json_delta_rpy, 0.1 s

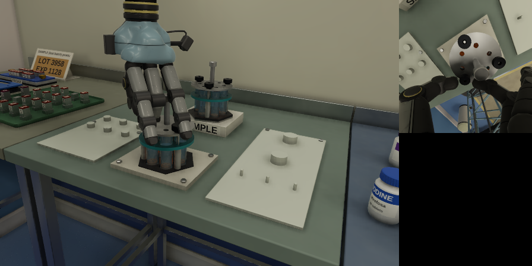R 401 -246 100, 0 0 -100, -74 -67 0, 27, tips 0 -26 158, 30 118 162, 0 24 160, -30 119 162. Camera -119 -462 295, 91 18 -37, 21 -98 4

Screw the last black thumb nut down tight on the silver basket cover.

{"arm": {"rotation": {"roll": 0.1, "pitch": 0.1, "yaw": 11.1}}}
